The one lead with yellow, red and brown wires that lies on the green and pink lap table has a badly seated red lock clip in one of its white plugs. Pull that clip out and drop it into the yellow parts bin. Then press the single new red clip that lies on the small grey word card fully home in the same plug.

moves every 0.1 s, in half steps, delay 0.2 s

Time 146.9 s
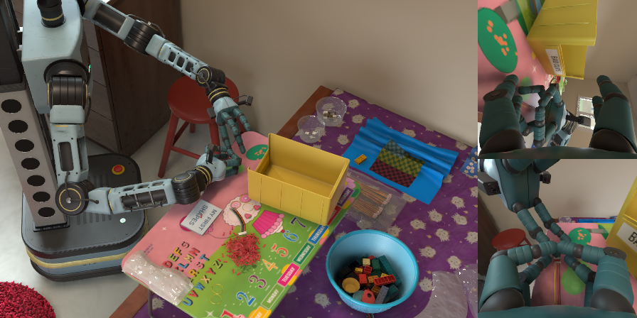C549 R495878588552527581584500446000t519493608i519507608m481519631r481482631e391876548 L502865588537527411511404475112t519566631i519434631m481434631r481566631e427854691

hold
R499498499
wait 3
Rm500492500r500508501
Rm500491500r500508500
Rm500491499r500509500
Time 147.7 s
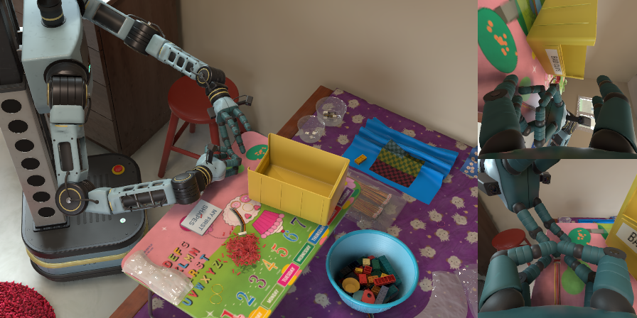C549 R495878587552527581584500446000t519493608i519507608m481518631r481483631e391876548 L502865588537527411511404475112t519566631i519434631m481434631r481566631e427854691

Rm500492499r500508499
Rm500492498r500511497
Rm500488497r500511497
Rm500487496
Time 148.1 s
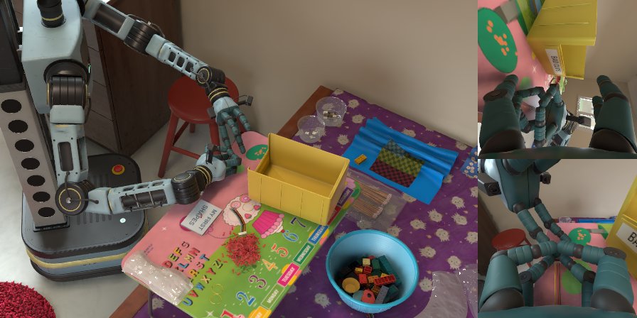C549 R495878587552527581584500446000t519493608i519507608m481511632r481489632e391876548 L502865588537527411511404475112t519566631i519434631m481434631r481566631e427854691

Rm500486494 Lm500473483
Rm500485493
Rr500511496
hold
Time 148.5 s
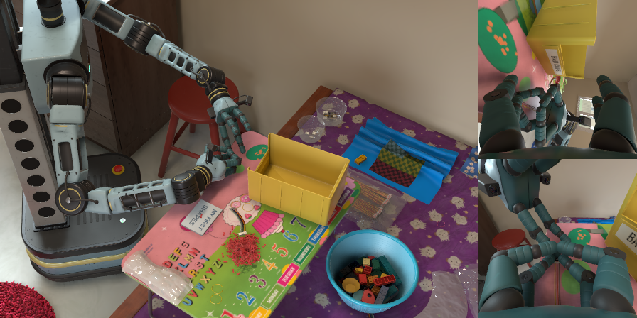C549 R495877587552527581584500446000t519493608i519507608m481508631r481489633e391876548 L502865588537527411511404475112t519566631i519434631m481434631r481566631e427854691

hold
Rm500502500
Rm500503500
Rm500503500 Lm500473484
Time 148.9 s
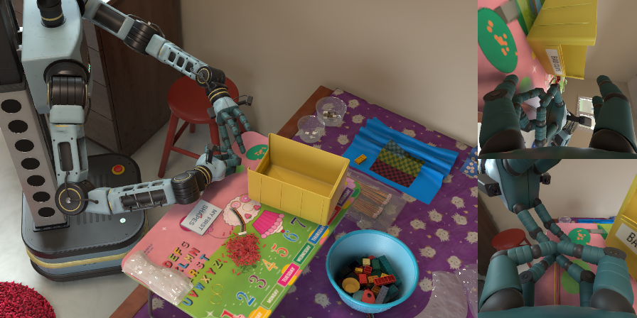C549 R495877587552527581584500446000t519493608i519507608m481505630r481489632e391876548 L502865588537527411511404475112t519566631i519434631m481434631r481566631e427854691

Rm500503501
Rm500502501
Rm500501501
Rm500500502
